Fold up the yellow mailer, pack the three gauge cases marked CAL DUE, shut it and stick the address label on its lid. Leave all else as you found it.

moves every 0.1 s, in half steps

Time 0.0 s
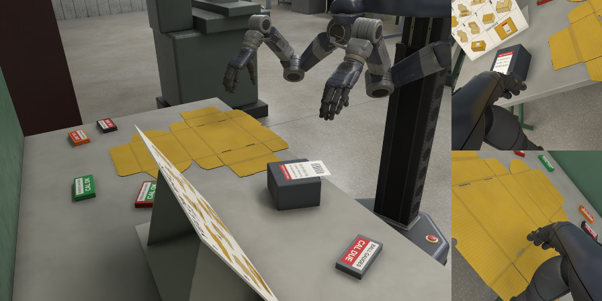C528 R507617602500600500427500432096t515488623i521606624m504606625r487607622l472604602e565619659 L572611518500600500573500568096t515512623i521394624m504394625r487393622l472396602e626612578

R503498499 L503498499
hold
L501498494499500502500
L502496485498498503500e495508488
L502496473497498505500e492514477
L502494464494498506500e490518469
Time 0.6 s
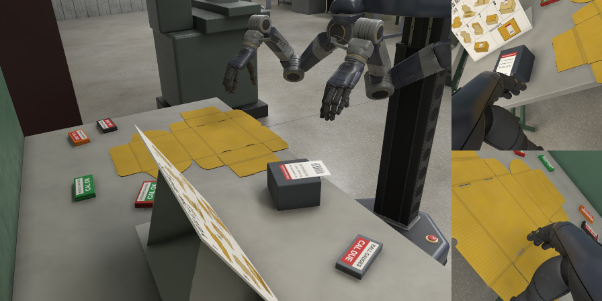C528 R507617602500600500427500432096t515488623i521606624m504606625r487607622l472604602e565619659 L572610515498600499573502569096t515512623i521394624m504394625r487393622l472396602e625614575

L502492457492498507500e490522462
L503490451491498508500e489524455
L505490443490498510500e490528446
L508490438488498509500e492532438
L511492433486498508500e497534433
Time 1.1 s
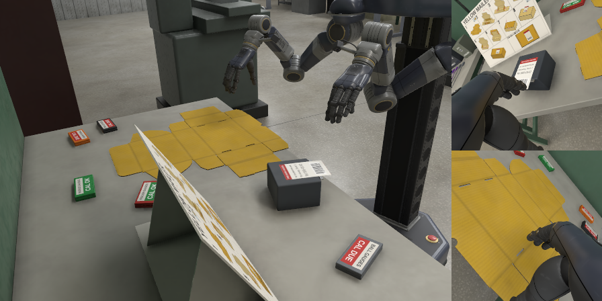C528 R507617602500600500427500432096t515488623i521606624m504606625r487607622l472604602e565619659 L572608500491599489571514569096t515512623i521394624m504394625r487393622l472396602e622621562

L517494431486500508500e504536429
L521498431484502507500e514538425
L526502432485502505500e521538424
L531506435486504504500e528536424
L534510441487504499500e536536426
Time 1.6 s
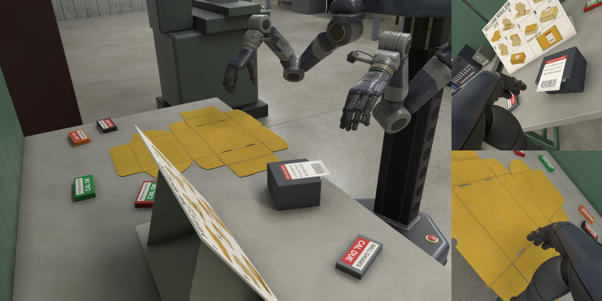C528 R507617602500600500427500432096t515488623i521606624m504606625r487607622l472604602e565619659 L577608481486596476571527565096t515512623i521394624m504394625r487393622l472396602e627631542

L538516446488506497500e547536430
L541524452490508497500e555534437
L546530460493508496500e561534447
L549534468496508495500e565530456
L554534471500504496500e564526465
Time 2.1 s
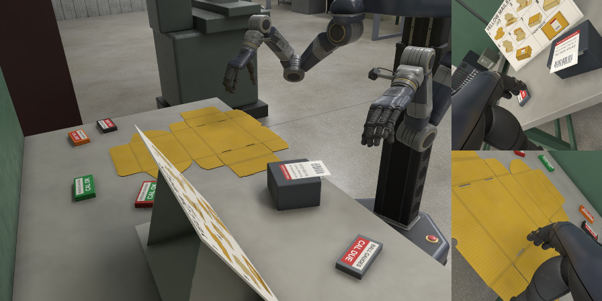C528 R507617602500600500427500432096t515488623i521606624m504606625r487607622l472604602e565619659 L587614470488594469576529558096t515512623i521394624m504394625r487393622l472396602e642640526

L559532474504498498500e563522474
L559530481505496499500e563518483
L558532487505496499500e560516493
L556532495507496500500e556516500
L550530501510496499500e550512506
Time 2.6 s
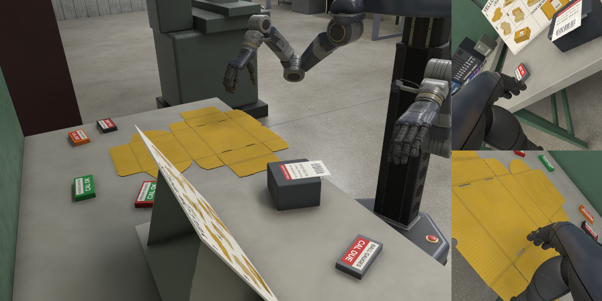C528 R507617602500600500427500432096t515488623i521606624m504606625r487607622l472604602e565619659 L604624465491596473575525561096t515512623i521394624m504394625r487393622l472396602e659645522

L545528505512496500500e543508509
L541526510511498502500e540508514
L537524512511498502500e534508517
L530518513510498503500e527504518
L525514512510498503500e520502516
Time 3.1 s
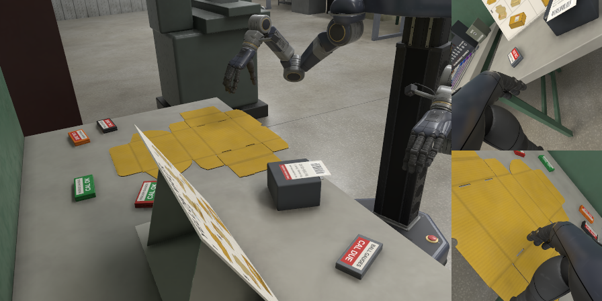C528 R507617602500600500427500432096t515488623i521606624m504606625r487607622l472604602e565619659 L614631468490598482573520565096t515512623i521394624m504394625r487393622l472396602e669647527

L521512512508498502500e517502514
L516510512508498502500e514502512
L513508510e508502509
L510504506503500502500e506502506
L505502503e503500502
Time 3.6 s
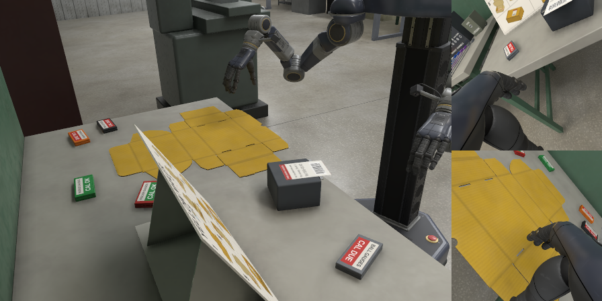C528 R507617602500600500427500432096t515488623i521606624m504606625r487607622l472604602e565619659 L618633471488598488572517567096t515512623i521394624m504394625r487393622l472396602e673648530

Le502498501
L503500499
hold
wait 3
L504498500
hold
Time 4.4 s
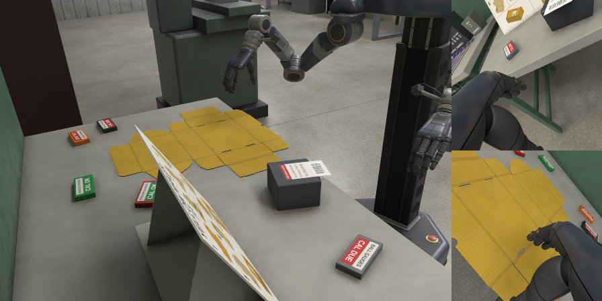C528 R507617602500600500427500432096t515488623i521606624m504606625r487607622l472604602e565619659 L618633471488598488572517567096t515512623i521394624m504394625r487393622l472396602e673648531

hold
hold
R502494501 L503496499
R502482501e500484500 L503484499e498484499
R503468499e503468499 L502468501e499466502
R503454499e500458500 L502454501e499456497
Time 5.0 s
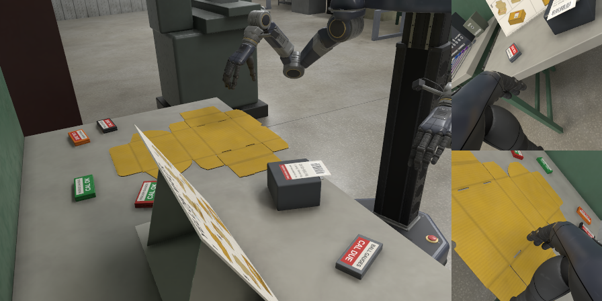C528 R507612602500600500427500432096t515488623i521606624m504606625r487607622l472604602e564615659 L618628471488598488572517567096t515512623i521394624m504394625r487393622l472396602e673644530

R503446502e495452501 L504446500e495456485
R502450501e495454501 L503452499e496458491
R503458499e498460499 L502460501e499460497
R503460499e500462500 L502462501e498460499
R503460499e500462500 L503460499e498460499
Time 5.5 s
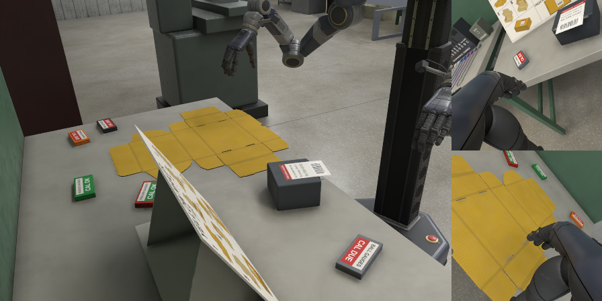C528 R507599602500600500427500432096t515488623i521606624m504606625r487607622l472604602e564603659 L618616471488598488572517567096t515512623i521394624m504394625r487393622l472396602e672633529

R502460501e501462498 L503462499e500460500
R503464502e504466498 L502466501e503460506
R504476500e508474498 L502478501e507466516
Le505482512
hold
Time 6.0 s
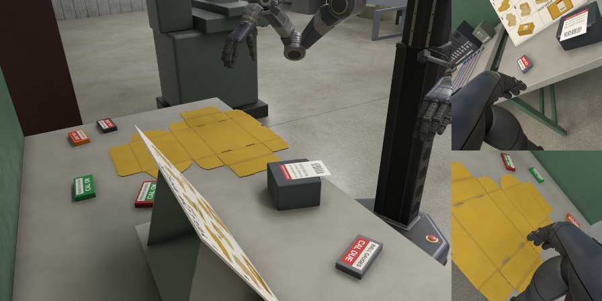C528 R508593602500600500427500432096t515488623i521606624m504606625r487607622l472604602e565595659 L618610471488598488572517567096t515512623i521394624m504394625r487393622l472396602e673624531

hold
hold
hold
B501498498
R502498501 B503489489
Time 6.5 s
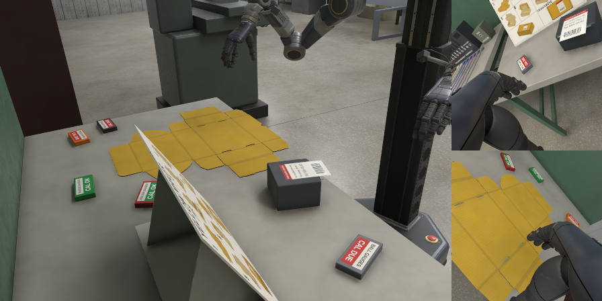C528 R507593603500600500426500432096t515488623i521606624m504606625r487607622l472604602e565596659 L617610471487598488573517566096t515512623i521394624m504394625r487393622l472396602e673624531

B505476474
B508463460
B510453450
B512446443
B512444441
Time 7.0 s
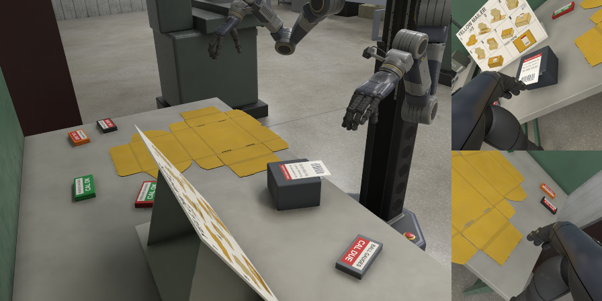C528 R492593643501600500416501446096t515488623i521606624m504606625r487607622l472604602e560596685 L577610494486598490583517553096t515512623i521394624m504394625r487393622l472396602e646624541

B511446443
B509453449
B508463460
B505476474
B502489488
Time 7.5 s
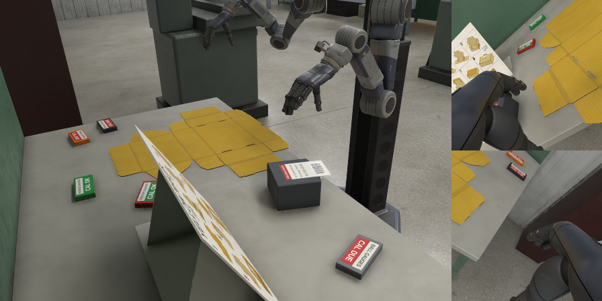C528 R486594680501600499408500460096t515488623i521606624m504606625r487607622l472604602e559596713 L548610520485598492590517539096t515512623i521394624m504394625r487393622l472396602e620624558

hold
hold
hold
hold
hold
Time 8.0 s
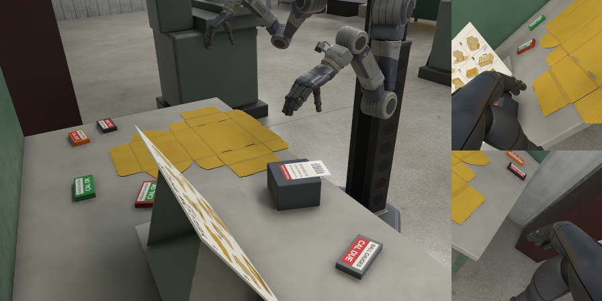C528 R486593679500600500409500460096t515488623i521606624m504606625r487607622l472604602e559595714 L548610519484598493590517540096t515512623i521394624m504394625r487393622l472396602e620624558

hold
hold
hold
R498504480 L484504491502502497500
R488512461 L463510483502506492500
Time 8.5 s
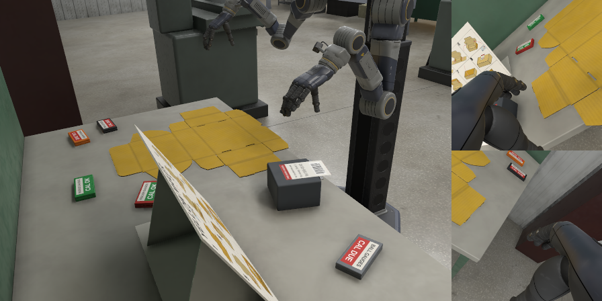C528 R486594678500600500408500460096t515488623i521606624m504606625r487607622l472604602e558596714 L547610519485599493591516539096t515512623i521394624m504394625r487393622l472396602e618624556

R479520437501496498500 L438518471503510488500
R472528417503492495500 L418524462506514482500
R469532406504490493500 L407528458507514481500
R468532400503488495500 L404528458507516481500
R468532403503488495500e440488468 L404528458506516482500
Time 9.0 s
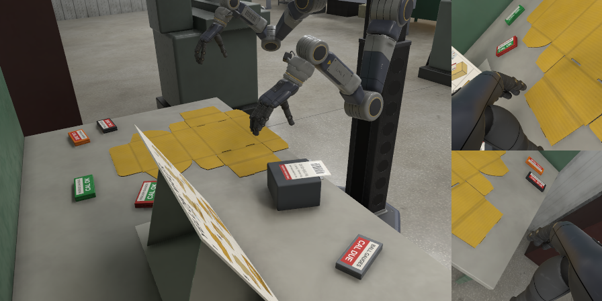C528 R477603653506600503413506452096t515488623i521606624m504606625r487607622l472604602e545596707 L522618508504600500596497526096t515512623i521394624m504394625r487393622l472396602e600617539

R467534405505488496500e439484465 L407530460506514482500
R465536406505488496500e439486458 L421536466505512484500
R462540406503488495500e441488450 L435540472503512488500
R459544411503488495500e443488446 L458532480502508492500
R456546417503490495500e448488442 L478520490502504497500
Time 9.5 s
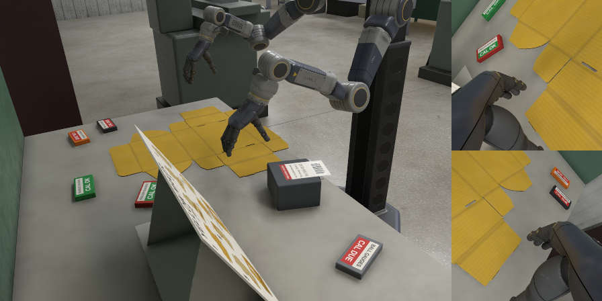C528 R467613630511599508419513444096t515488623i521606624m504606625r487607622l472604602e529592695 L505627500517599503597483516096t515512623i521394624m504394625r487393622l472396602e586606529

R454548427502490497500e455488442 L493508496500502500500
R453548438502490497500e462488446
R456546456501494498500e470490452 L502500501
R461542471500496500500
R474526485
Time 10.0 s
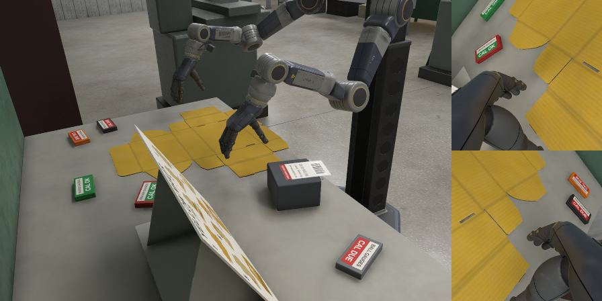C528 R455627614514598512424518438096t515488623i521606624m504606625r487607622l472604602e520589681 L504628500517598503597483515096t515512623i521394624m504394625r487393622l472396602e585605529

R488512493
hold
hold
R501498503
hold
hold
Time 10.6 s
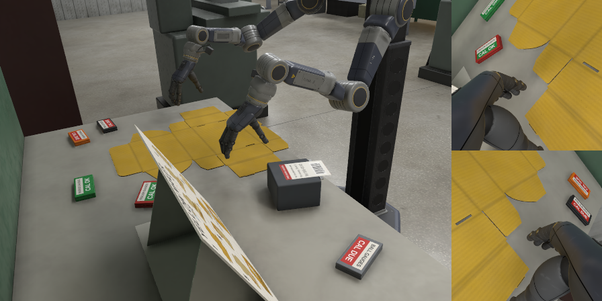C528 R453628614513598511424517438096t515488623i521606624m504606625r487607622l472604602e519589680 L504628500517598503597483515096t515512623i521394624m504394625r487393622l472396602e585605529

hold
L502498501
R504496500
hold
R503498502 L502498501
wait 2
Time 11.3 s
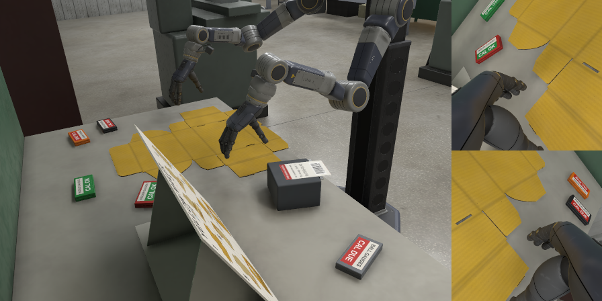C528 R454627614513598511423517438096t515488623i521606624m504606625r487607622l472604602e519589680 L504628500517598503597483515096t515512623i521394624m504394625r487393622l472396602e585605529

R503518499 L502516501
R503536499 L503536499
R503548499 L504550500
R503548499 L504548500
R504532500 L504532500
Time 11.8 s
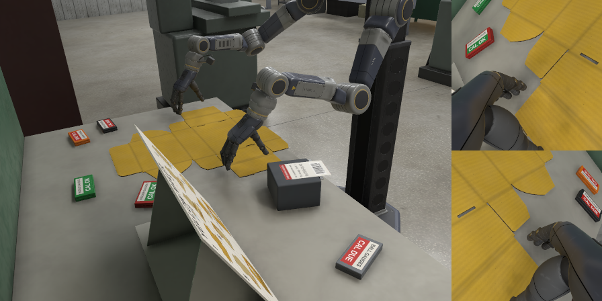C528 R454638614514598511424518438096t515488623i521606624m504606625r487607622l472604602e522593679 L504638500517598503597482515096t515512623i521394624m504394625r487393622l472396602e587608531

R502514501 L503514499
hold
L502500501
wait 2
R503500499 L502500501
R503504499 L502504501
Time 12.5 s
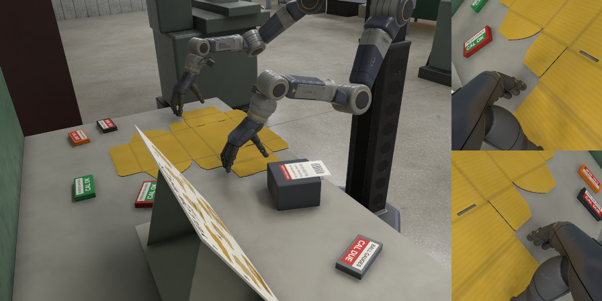C528 R454639614513598511423517438096t515488623i521606624m504606625r487607622l472604602e522594679 L504640500517598503597483515096t515512623i521394624m504394625r487393622l472396602e588608531

R503508502 L502508501
R503508502 L502508501
R502508501 L502508501
R502508501 L502508501
R502508501 L503508499
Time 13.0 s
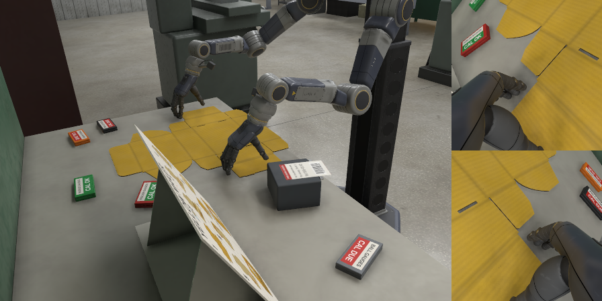C528 R454642614513598511424517438096t515488623i521606624m504606625r487607622l472604602e523595678 L504642500517599503597483515096t515512623i521394624m504394625r487393622l472396602e588609532

R502508501 L504510500
R503498499 L502498501500500500500
L502498501
R500498500
hold
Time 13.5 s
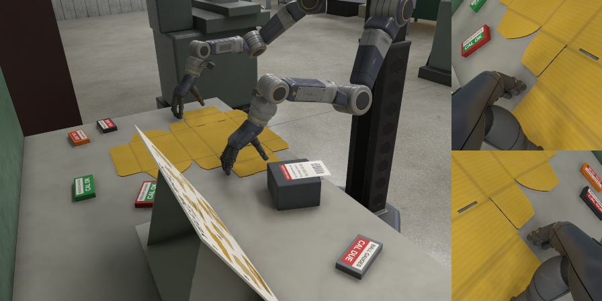C528 R454642614513599511424517438096t515488623i521606624m504606625r487607622l472604602e523595678 L504642500516599502597484515096t515512623i521394624m504394625r487393622l472396602e588609532

hold
hold
R500504500 L503504502501500498500
R501508503 L505506503500500496500
R514506508 L518508508
R529506514m499501500 L535508516502498497500
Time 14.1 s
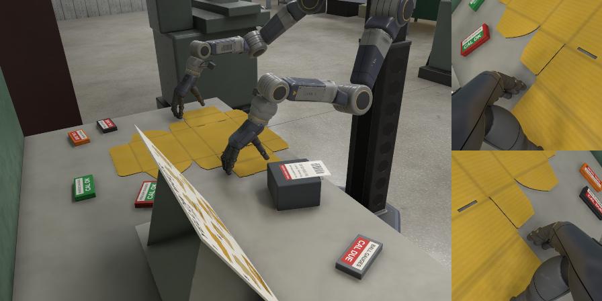C528 R455642614512599510423516438096t515488623i521606624m504608625r487607622l472604602e524595679 L505642500517599502597483516096t515512623i521394624m504391624r487393622l472396602e589610532

R541506517 L548506521
R549506519502498497500m500497501 L554506522m501505502
R551504520m500496501 L557506521m501505502
R551504520502498497500m501496502 L556506523500498496500m500506502
R549506519502498497500m501495502e529516522 L556508523
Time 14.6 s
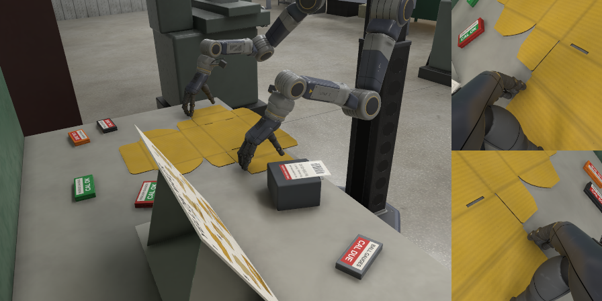C528 R464642619512599510424516437096t515488623i521607624m503609624r487607622l472604602e533602685 L517642505516599503597484517096t515512623i521394624m504390625r487393622l472396602e599617538

R549506519502498497500i500498501 L556508523m500507501
R549506519 L556508523i500501500
R546506517502498497500m501494501 L552506521503498495500m501507501
R534506513m501494501 L538506515m501506502
R518506508503498495500m500494501 L521506508
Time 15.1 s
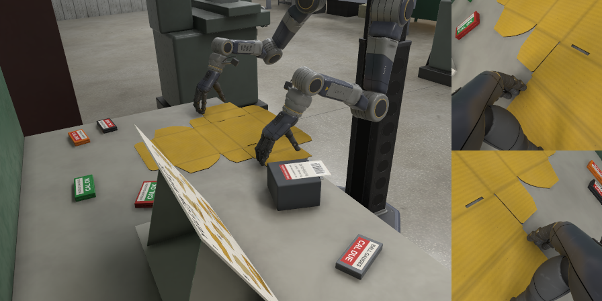C528 R476642624511599510425515436096t515488623i521605625m504607625r487607622l472604602e542607690 L530642511516599503597484518096t515512623i521395624m504394625r487393622l472396602e608621545

R510506503i500501500m500494501
R506506501
Lm500506501
hold
Li500501500
Ri500502499m500494502e507512481
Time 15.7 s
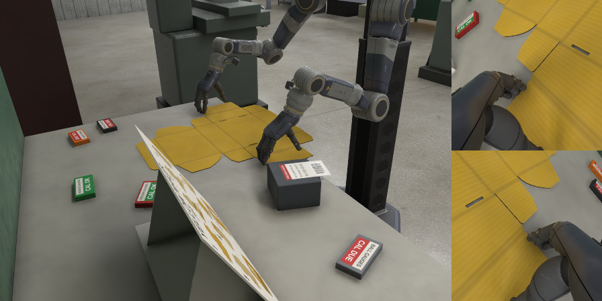C528 R477642624512599510425516436096t515488623i521604625m504607625r487607622l472604602e542607690 L531642512516599503597483518096t515512623i521395624m504394625r487393622l472396602e608621546

Re515528462
Re518532453 Li500503501
Ri500504499e518528453 Li500504502
Rm501494501e515524453 Li500506502m500504501
Ri501505498e514522455 Li500504501
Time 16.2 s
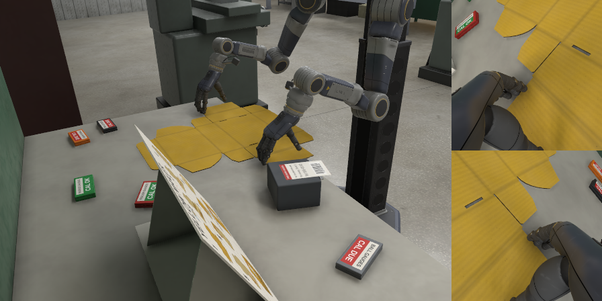C528 R477642624512599510425516436096t515488623i521606624m504606626r487607622l472604602e548614679 L531642512516599503597483518096t515512623i521399625m504395625r487393622l472396602e608621546

Rm501495501e513518454
Ri500501500e512514456
Ri500498501e510512459 Li499504501
Rm500496501e508510463 Lm500503501
Li499505501
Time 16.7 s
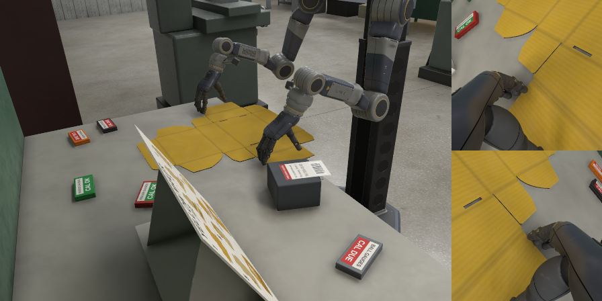C528 R477642624512599510425516436096t515488623i521607624m504605625r487607622l472604602e552618668 L531642512516599503597483518096t515512623i521400626m504395625r487393622l472396602e608621546

Lm501502501
Rm500497501 Li500504501
Ri499499500 Li500504501
hold
Lm500502501
R503504502 L504504500t500498501m500504501r500502500l500501501
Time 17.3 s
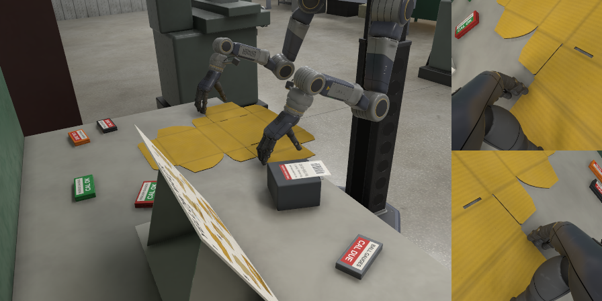C528 R477642624512599510425516436096t515488623i521606624m504606626r487607622l472604602e552619667 L531642512516599503597483518096t515512623i521403626m504395625r487393622l472396602e608621546

R500488500 L500490496i500504501
R499468495502498497500m501497500 L494472490t500496501i500501501m500505500r500504500l500502501
R510454478497490498500m500501499 L488450484500500500500t500496501i500497499m500499499l500502501
R529454461490482497500m500503499 L486440480502502504500t500490503i500501500m500500499r500505500l500503502
R547472451489474496500 L484442479505506507500t500497501i500497499m500502500r500503500l500499500
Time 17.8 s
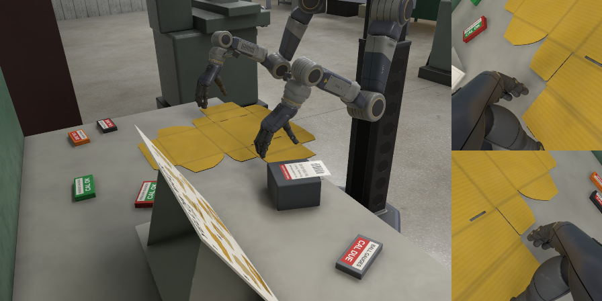C528 R479634619514599509430516430096t515488623i521606624m504604625r487607622l472604602e548617667 L528633509517599504597483517091t515506625i521404627m504397625r488398622l472399604e602618540

R557492445487468495500m500502500 L483446481507508511500t500493502i500499500r500505500l500504502
R563504444485466494500 L481452485511512518500t500502499i500498499m500503500l500501501
R563504444485466494500 L480456486513514521500t500500499i500502499m500504500r500504500l500505502
R563504444485468494500 L480462486515516522500m500504500r500503500l500502501
R563504444485468494500 L482468487516516523500t500496499i500503499m500505500r500504500l500501501
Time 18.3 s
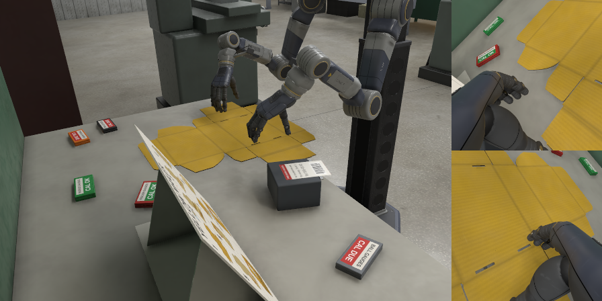C528 R496634604517598501456508411096t515488623i521606624m504606625r487607622l472604602e552619664 L522620504501599513600498505084t515503625i521404626m504403625r488404622l472404606e597614533

R563504444482468494500 L481474489517516526500t500499499i500503500m500505500l500502501
R560506445482468494500 L482476492518518529500t500497500i500505500m500505500r500504500l500504502
R554510450487470495500 L483478493518518529500t500498500i500501500m499500500l500503501
R547518458489474496500 L482480492517518526500t500491501i500505501m500501500r500503500l500503501
R532530472492484498500 L482482492517518526500t500498500i500503500m500503500r500502500
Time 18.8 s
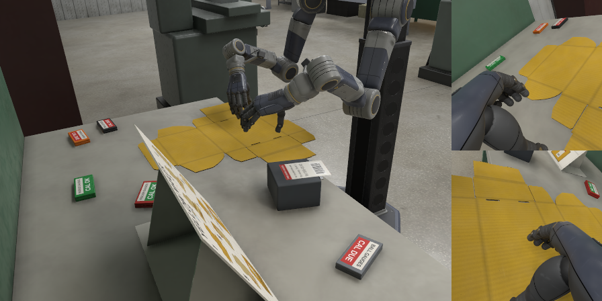C528 R511636589523597494484497401096t515488623i521606624m504606625r487607622l472604602e555620662 L516614502481593531597524490075t515498625i521409626m504408625r488409622l472408608e595611529

R517538487497492498500 L483482493517518526500t500497500i500504500m500505500r500503500l500503501
R509540496497498501500 L483482493516516528500m500504500
R504534500494500506500 L482482492517518526500t500498500i500503500m500504500r500504500l500503501
R504520505490500517500 L481482493517518526500t500498500m500503500
R508514507488500528500 L481482493517518526500t500498500i500504500m500504500r500504500l500503500
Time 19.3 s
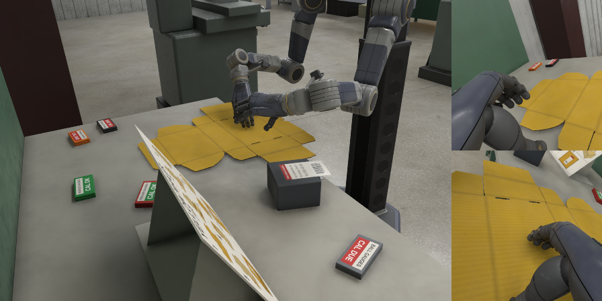C528 R514644587518598489488491401096t516487623i521606624m505606625r487607622l472604602e563622662 L510608500465579550584550480065t515494625i521415626m504414626r488414621l472412609e591606525

R508516507486500531500 L479484492517518526500t500498500
R508516507484500532500m499501500 L481484493514516524500t500497500
R506516506484502532500 L486490496510508515500
R505516507485502533500t498502500m498501500 Lt500497500
R505516507484500532500t499502501m498502501 L499498502500500500500t500495500i500503500m500502500
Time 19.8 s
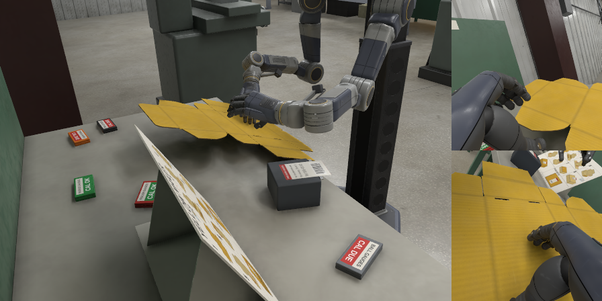C528 R515644587487596474493473404096t515486623i521606624m505606625r488607622l472604602e584624661 L506605499459567562572565478059t515491625i521417626m504417626r488417622l472414609e586600520

R503518506484500532500 Lt500489499i500507499m500504499
R501518505484500532500t499503501m498501501 Lt500499500i500501500m500501500
R500518504484502532500 L499500502500500500500t500503500i500497500m500498500
R498518503484502532500
R498516503485500530500m498502500 L495500504
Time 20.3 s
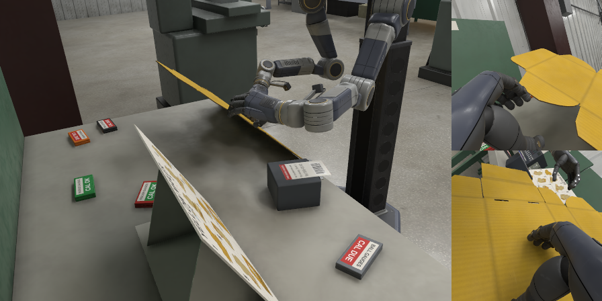C528 R516645588460582460504458409096t514487622i521606624m505606626r488607622l472604602e604621657 L506604499459567562572565477056t515488625i521418625m504417625r488417622l472414609e586600520

R494516503489500523500 L487502518
R492512502494502515500t501504501m498502500 L474506536
R490510501496502507500 L459512550
R490510501 L448516558
Rt502504501 L445520556
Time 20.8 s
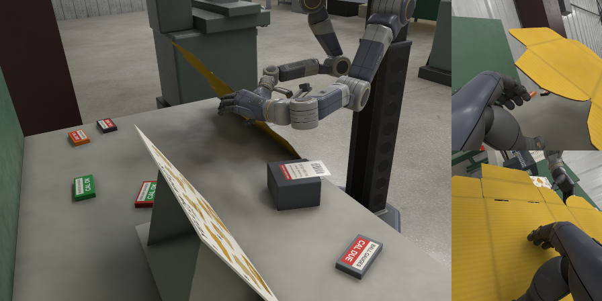C528 R516646588450574455510454412096t514487622i521606624m505607625r488607621l472604602e609619657 L498607509459567562572565477057t515489625i521417625m504417625r488417622l472414609e584602526

R488508500m497501500 L449522549
R489508498500500496500 L464516535
R488506497504500489500t503504501 L478508522
R486506496509500480500 L491504516501500498500
R484506495513500470500t503505501m497500500r500499500 L498502515
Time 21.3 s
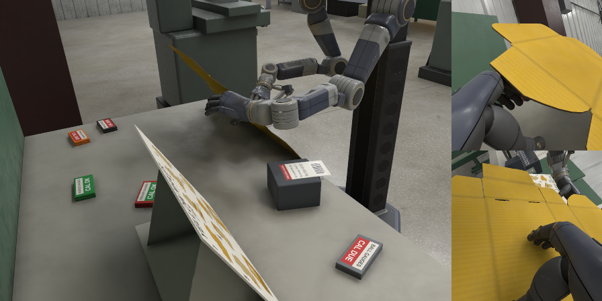C528 R516646588455579459507457410096t514487622i521606624m504607625r488608621l472604602e606620657 L490610518460567562573565477057t515489625i521417625m504417625r488417622l472414609e581603530

R482506494515502467500t503505501 L504502514
R483508493517504466500 L506504513499500502500
R483512493520504465500r500498501 L509506512497500505500
R483516493522506466500m497499501 L510508510496502507500i501499500
R486520492527508469500t499504500 L511518509494504510500
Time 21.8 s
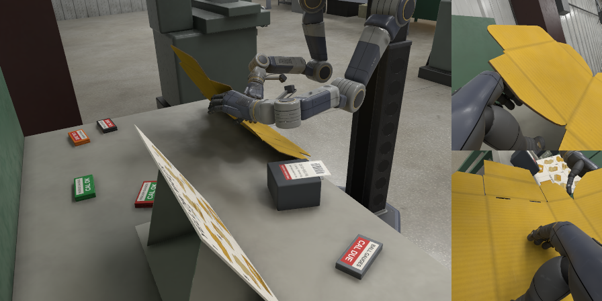C528 R515645588480594473495471404096t517488623i521606624m505607624r488607621l472604602e589624660 L492611521458566562571567476057t515489625i521417625m504417625r488417622l472414609e583606533

R486522492531508474500 L512526507490506513500
R487526490536508486500t499504501 L520530509486512513500
R487528490536510498500t498504501m496498502 L529526514481518510500
R491530495527508513500t497505501m496499503r500501500 L535512520476520509500
R494530499517506526500 L537498524473522507500
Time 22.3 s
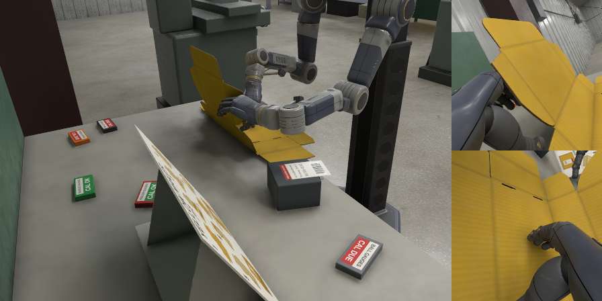C528 R514644586482598496489494401096t518485622i521605624m505605624r488606622l472604602e575624662 L499617525458571557559569458058t515489625i521417625m504417625r488417622l472414609e587609534

R496530502511506529500t496507501 L536496526471522502500
R495530504509504528500t496507501i501500500 L530498524470520496500i499500500
R494530503508504526500t496506501m498500502 L523506520469518489500
R492528502509502521500 L515512518471514486500
R490528501509502512500 L506510510483508490500i501501500
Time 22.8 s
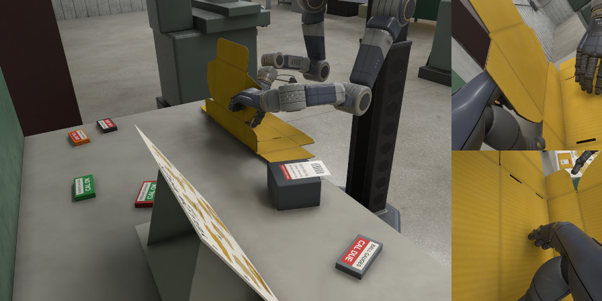C528 R515645586457590500488494401096t516488622i520608623m501607627r488607622l472604602e589624662 L508617530471586542552551431058t515489625i520416625m504417625r488417622l472414609e588610534

Rt496505501i502497501m501500499
R491526504i503496502
Rt499505501i503495502m502500499
Ri503493502m502500499
Ri504492502
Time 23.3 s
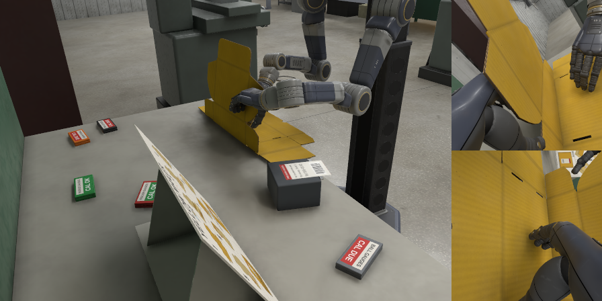C528 R515645586455589501487494401096t513488622i519609623m503606626r488607622l472604602e590624663 L508618530473587540552548430057t515489625i521417625m504417625r488417622l472414609e588610534

R491526504506500506500t500504501i504490503 L503506506491506495500
R493526505507502516500i504487504 L513512514479512488500
R495528504508502526500t500505501i503485505e548492498 L517520519471512483500i501501501
R494530506510502531500i503483505e557488498 L517526522469508482500
R493530508509502533500e556484500 L516532521469506482500
